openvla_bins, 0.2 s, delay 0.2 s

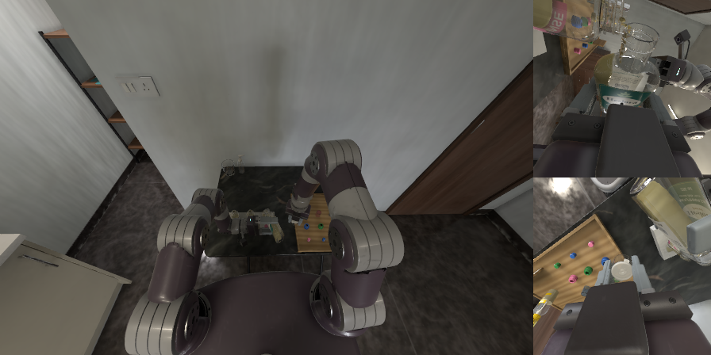R 130 196 813, 0 65 76, -95 -24 20, 34. L 38 217 797, 100 -1 -4, -4 -71 -70, 79. Base. Head -6 49. Camera 892, 0 -66 -75

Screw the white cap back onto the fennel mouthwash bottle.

132 121 126 128 137 138 0 129 128 124 140 119 126 188 128 128 128 128 128
